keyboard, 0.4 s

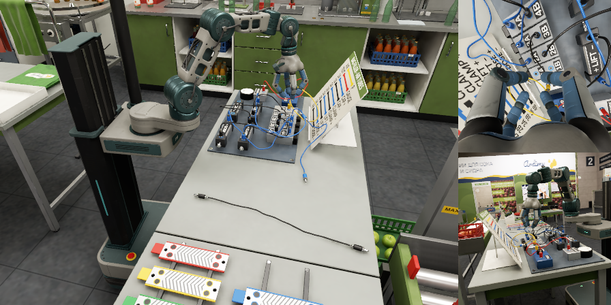R 250 575 1214, 13 99 -10, -8 11 99, 40, tips 0 -30 158, 29 0 158, 0 29 158, -30 0 157. Base. Camera 1584, 0 59 81, 100 1 0

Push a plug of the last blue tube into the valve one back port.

> a17 r33 s53 i4 e15 j4
